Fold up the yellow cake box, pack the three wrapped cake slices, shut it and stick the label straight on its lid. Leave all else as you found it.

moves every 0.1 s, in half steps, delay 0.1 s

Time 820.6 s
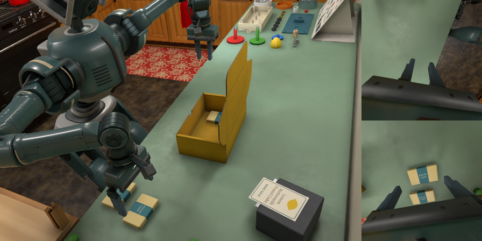C537 R449653375500600501452501412110e373602371 L502639526500600500410500543036e485590599

R500512500
R500508500
hold
hold
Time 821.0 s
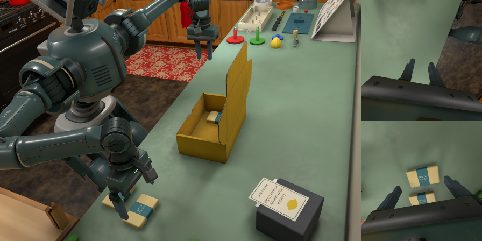C537 R449657375500600500452500412110e373603371 L502639526500600500410500543036e485590599

hold
R498524496
R495546494
R497550494
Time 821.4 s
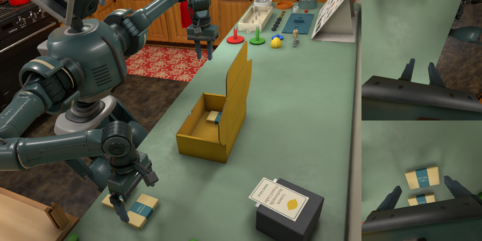C537 R449660374500600500452500412110e373604371 L502639526500600500410500543036e485590599

R500542498
R500530500
R500518500500498500497
hold
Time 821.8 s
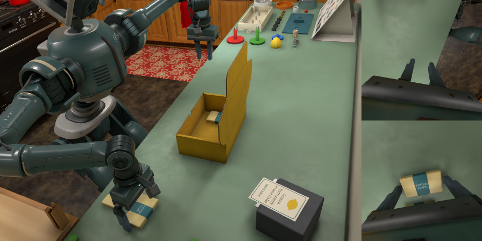C537 R448668374500600500453500412110e373606370 L502639526500600500410500543036e485590599

hold
R500500500500500500497
hold
R500500500500500500497
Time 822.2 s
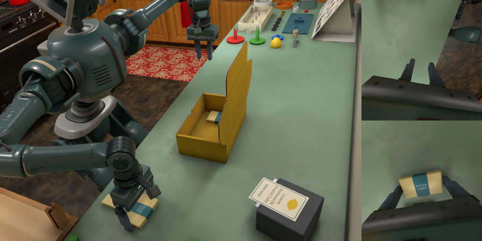C537 R448669373500600500453500412104e373606370 L502639526500600500410500543036e485590599

hold
R500500502500500500497
hold
R500500500500500500497
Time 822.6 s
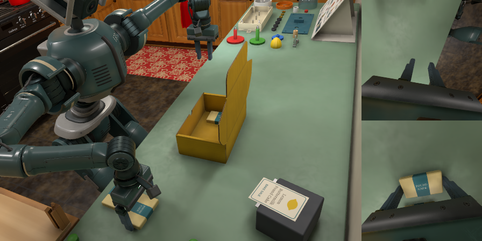C537 R448669374500600500453500412098e373606370 L502639526500600500410500543036e485590599

hold
R500500500500500500497
hold
hold
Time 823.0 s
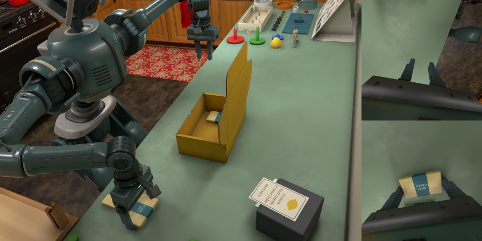C537 R448669374500600500453500412093e373606370 L502639526500600500410500543036e485590599

R500498500
R500488500500500500497
R500474500500500500496
R500456500500500500508e500480502
R502438504500498500500e502478502
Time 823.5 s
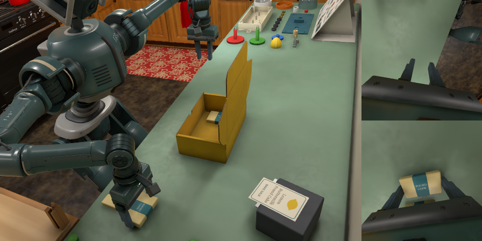C537 R448666374500600500453500412092e373606370 L502639526500600500410500543036e485590599

R510424523500480500508e508480501
R519422546500460498500e522476502
R529432567500448496500
R537442581500444496500
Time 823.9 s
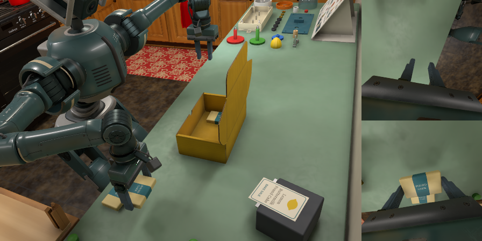C537 R450651379501600500467500406092e375601371 L502639526500600500410500543036e485590599

R543454586500444498500
R547460588500446496500
R554464589500446496500
R556468589500446496500e577468522
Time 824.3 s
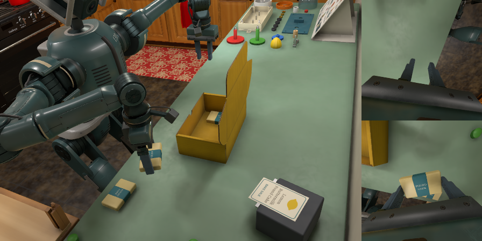C537 R460640398503600500509500400092e387595372 L502639526500600500410500543036e485590599

R559476586498446498500e581470528
R563482586498444498500e586474535
R565490584498444498500
R569496581498444500500
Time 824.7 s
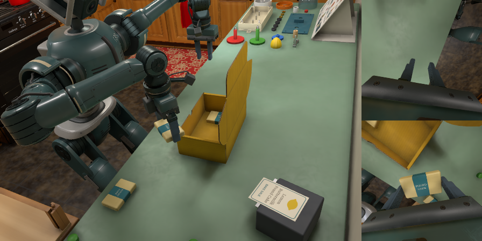C537 R471634415504600501545498411092e405589379 L502639526500600500410500543036e485590599

R573506579498442502500
R574518573496442502500
R575532567496448504500
R575540559498458504500
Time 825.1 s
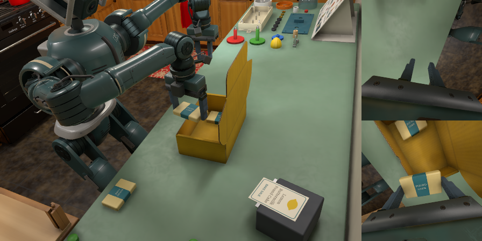C537 R486635433503600501579498439092e425588391 L502639526500600500410500543036e485590599

R555532543500478502500
R531518529500494500500
R518508516500500498500
R513506513
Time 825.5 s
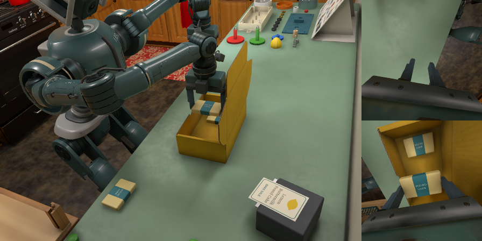C537 R500642446499600500592501461092e438592403 L502639526500600500410500543036e485590599

R509504509
R504502504
hold
R500500500
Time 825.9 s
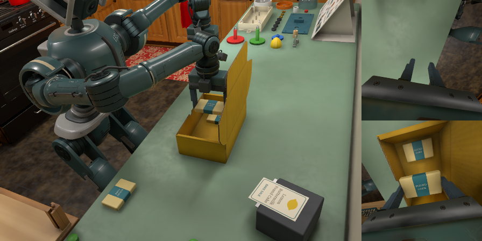C537 R502643448500600500592500460092e440593405 L502639526500600500410500543036e485590599

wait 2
R504536500
R508572497
R506586497
R502580498e504534496
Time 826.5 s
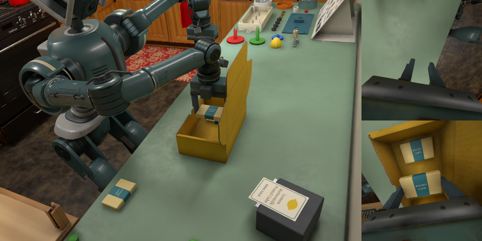C537 R503651448500600500592500460092e440596404 L502639526500600500410500543036e485590599

R498564500e502522498
R498544500e502516500
R500528500e502516500
R500518500500500500510
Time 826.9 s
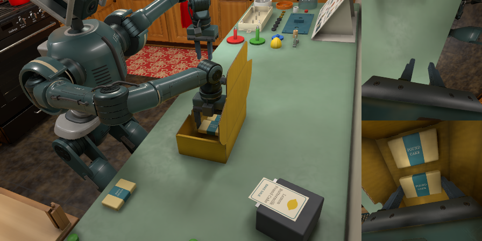C537 R503665447500600500592500460092e441602404 L502639526500600500410500543036e485590599

R500508500500500500509
hold
hold
hold
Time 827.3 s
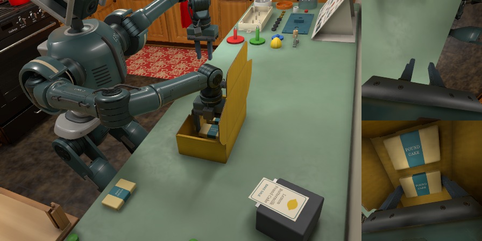C537 R503668447500600500592500460101e441604404 L502639526500600500410500543036e485590599

hold
R500488500
R500472500
R500446500
R500422500
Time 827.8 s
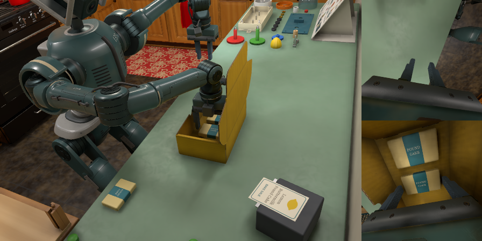C537 R503663447500600500592500460101e441602404 L502639526500600500410500543036e485590599

R498408502
R490410499500506500500
R467434477500526504500
R441460452503546506509
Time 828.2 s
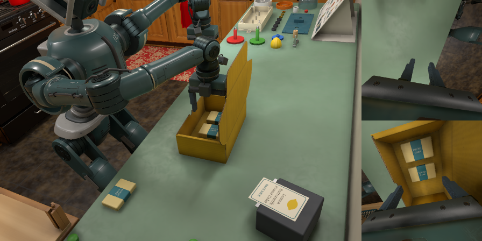C537 R502646448500600500591500459101e440594404 L502639526500600500410500543036e485590599

R425480437503556508500
R421492434503558508500
R418500432501556508500e423492438
R418502432501554510500
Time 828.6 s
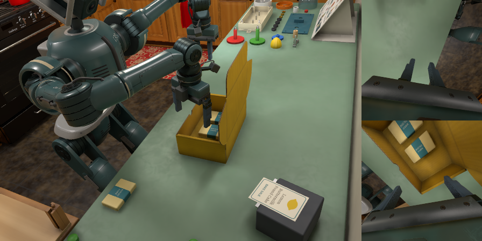C537 R485640433496600503564505424110e427591391 L502639526500600500410500543036e485590599

R416504432499554510500
R416506430499552510500
R418508430499552510500
R418508432497552510500
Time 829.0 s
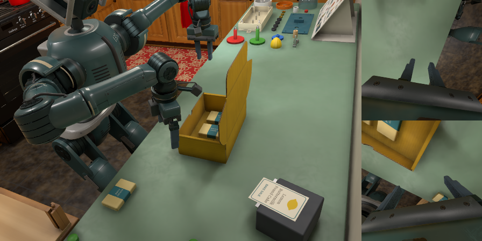C537 R467641418491599505528508404110e408591379 L502639526500600500410500543036e485590599

R419510434497552510500
R419512434497552510500
R420514432495552511500e412516485
R421518434495552511500
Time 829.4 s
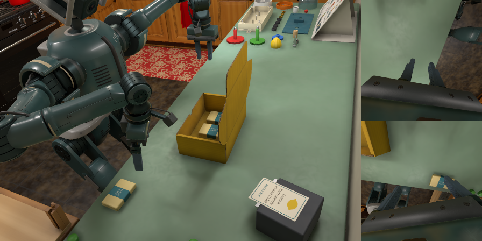C537 R449643402486599508488506401110e388595372 L502639526500600500410500543036e485590599

R423530440495548511500
R432540449495542511500
R461540470497526506500
R485534492
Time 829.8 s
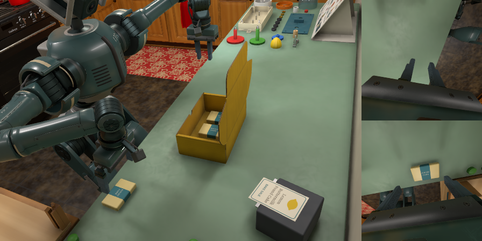C537 R434650390482598510455501411110e370601371 L502639526500600500410500543036e485590599

R498524502
R500518502
R498512500
R498508500
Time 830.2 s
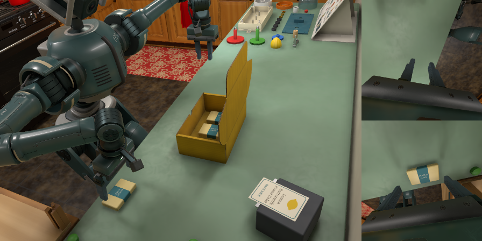C537 R433656390482598510453500411110e368603371 L502639526500600500410500543036e485590599

hold
hold
hold
R496524496500498500500
R491546495
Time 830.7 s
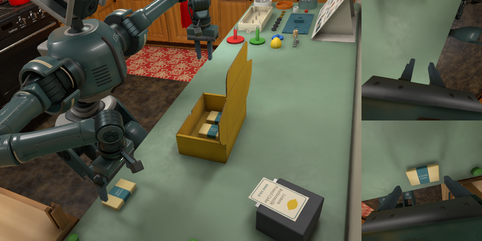C537 R433656390482598510454500411110e368603371 L502639526500600500410500543036e485590599

R490550497
R494542501500498500500
R496528500
R498518500500500500497
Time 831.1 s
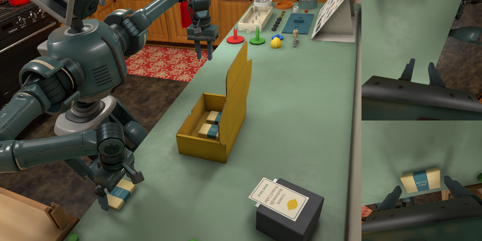C537 R431666389482598510455500411110e366606371 L502639526500600500410500543036e485590599

R500508500500500500496
R500502500500500500497
hold
R500500500500500500497
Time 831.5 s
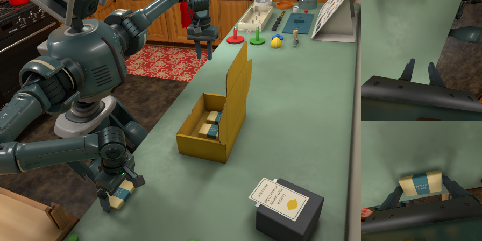C537 R431668389481598509455500411104e366606371 L502639526500600500410500543036e485590599

hold
R500500500500500500497
hold
R500500500500500500497
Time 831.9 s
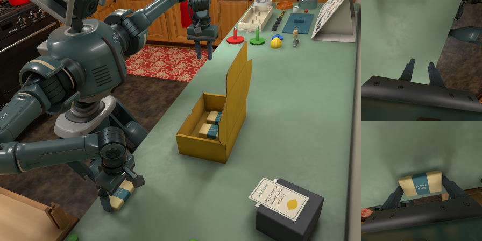C537 R431668389481598509455500411098e366606371 L502639526500600500410500543036e485590599

hold
R500500500500500500497
hold
R500498500
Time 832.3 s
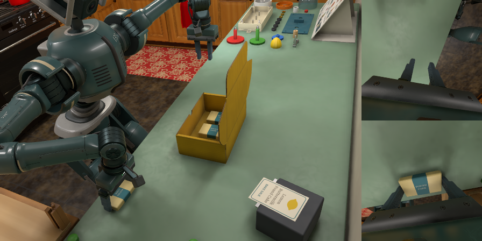C537 R431668389481598509455500411094e366606371 L502639526500600500410500543036e485590599

R500488500
R500474500500500500497
R500456500500500500496
R504440504500496500508e504478502
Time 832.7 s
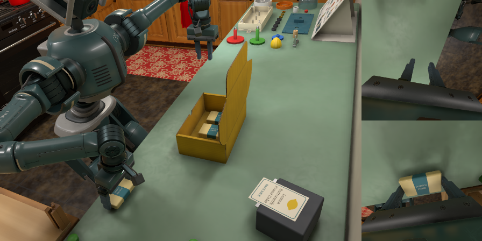C537 R431667389482598509455500411093e366606371 L502639526500600500410500543036e485590599

R522432514502474498500e526470499
R541432524504450496508
R560444534503438492500
R574454538501436486500
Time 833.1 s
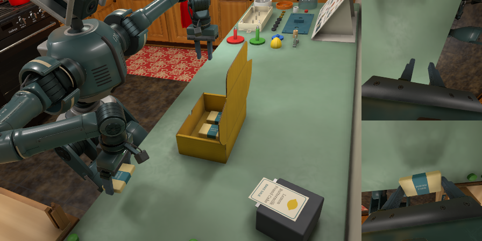C537 R434653391482598508468501405092e371601371 L502639526500600500410500543036e485590599

R583460542500438482500
R587462543498440482500
R587464543496442484500
R587466545493442487500e579468524
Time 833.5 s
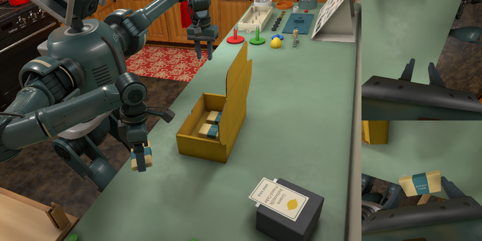C537 R453642401491600500522502402092e388594372 L502639526500600500410500543036e485590599

R589474545491442491500e584468531
R589480547489440495500
R586490549488438503500
R582502552487436511500
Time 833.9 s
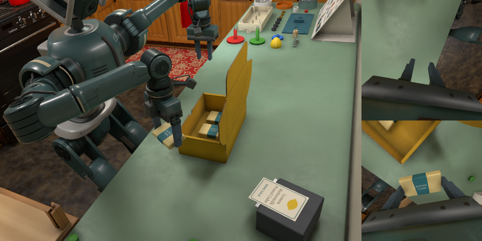C537 R472636412499600492562494422092e407588379 L502639526500600500410500543036e485590599

R576522556488442517500
R566534557490452519500
R547530543493472513500
R527518529498490504500
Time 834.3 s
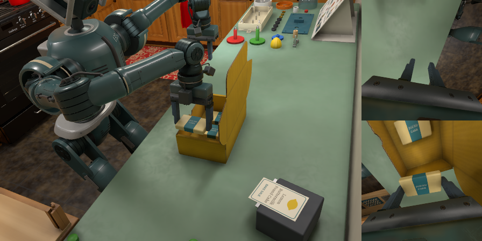C537 R489640425493598482590499456092e429588394 L502639526500600500410500543036e485590599

R516510518
R512506515
R509504509
R505502506
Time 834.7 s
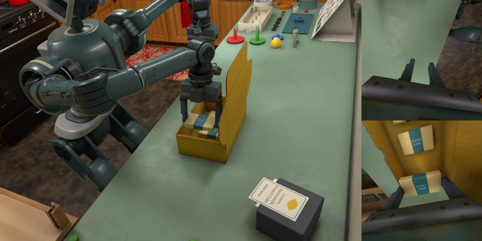C537 R494643430492598481592500460092e434590399 L502639526500600500410500543036e485590599

hold
hold
hold
R506534497
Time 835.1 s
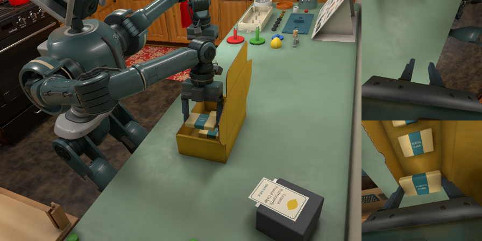C537 R494643431492598481592500460092e435590400 L502639526500600500410500543036e485590599

R510568495
R506582495e510534499
R502578498e506530497
R500564500
